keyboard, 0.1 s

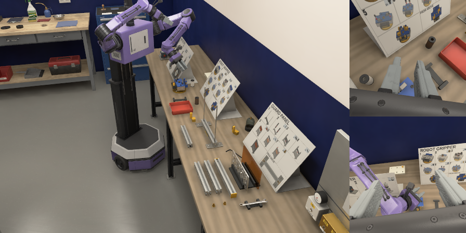R -49 578 2099, 79 57 23, 28 0 -96, 94. L 55 933 2103, 62 67 -41, -60 7 -79, 26. Base. Camera 1138, -1 54 84, 100 2 0

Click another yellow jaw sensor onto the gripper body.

L> d17 r17 w4 i1 e2 l1
